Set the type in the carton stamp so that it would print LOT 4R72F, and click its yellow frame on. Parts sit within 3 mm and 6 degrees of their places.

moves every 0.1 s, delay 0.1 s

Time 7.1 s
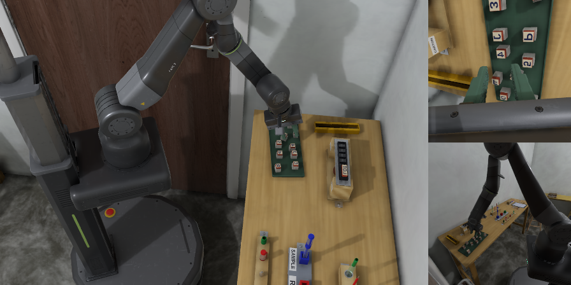C551 R560796498532595506405532500031e498661498

R508520497497500518500
R504520498497500518500
R501518499498500515500
R499516500498500511500
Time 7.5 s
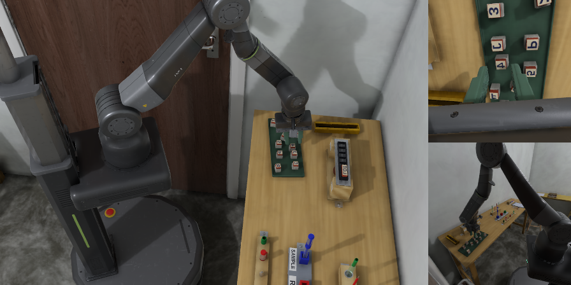C551 R563805497507600501400507500031e508671499

R499514500
R499511500500500502469
R499506500
R499503500
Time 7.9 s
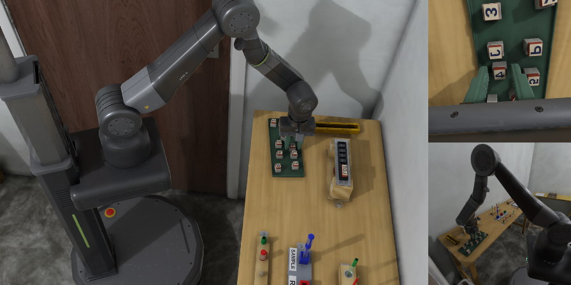C551 R563810497499600500400499499031e512675499

hold
hold
hold
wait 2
R499489499
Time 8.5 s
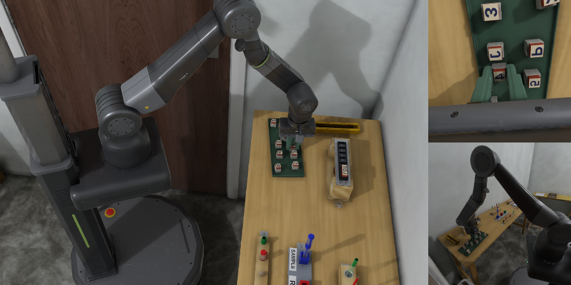C551 R564811497500600500400500499019e512675500

R500476499500501500500
R502463498500502499500
R505456495500502500500
R513456487500502500500
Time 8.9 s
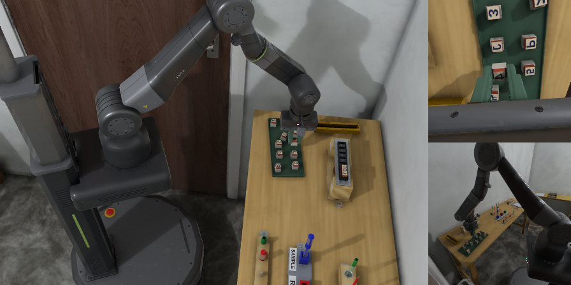C551 R565797496500600500400500501019e505667497

R522461480500503500500
R529471474500503500500
R533481469500503500500
R536490467500503500500
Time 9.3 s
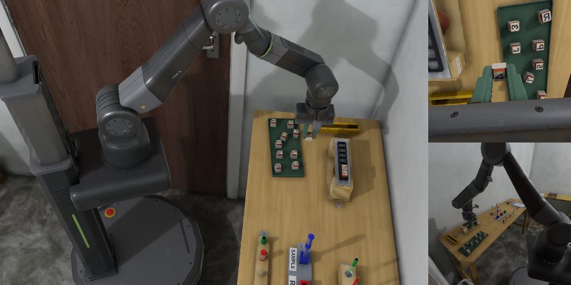C551 R576784486500600500400500506019e505666490

R537495466499503500500
R536498466499503499500
R534499468500503499500
R527502475
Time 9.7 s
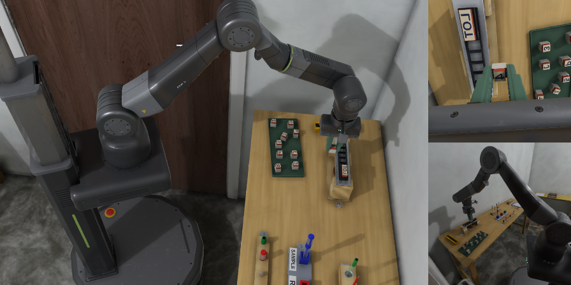C551 R591783473500600500400500510019e512673484

R519505483500501500500
R509503492
hold
hold
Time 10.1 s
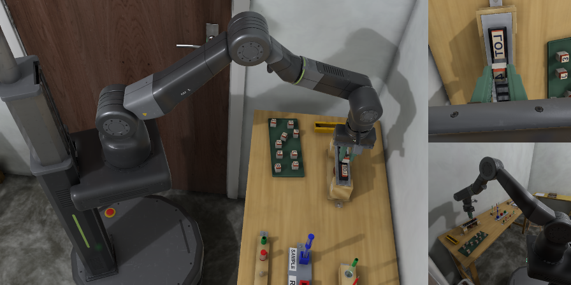C551 R598784467499600500401499511019e518680480

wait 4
R499499501
hold
hold
R499499501
hold
R498501501
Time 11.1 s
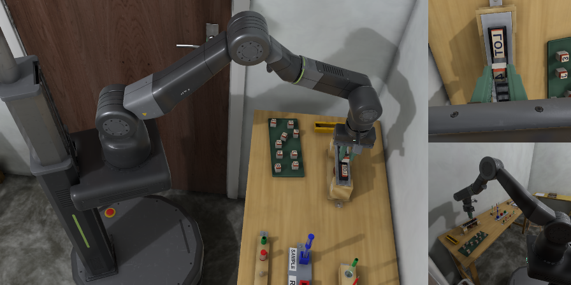C551 R598784467499600500401499511019e518680480

R498505500
R498507500
R499509500
R499509500
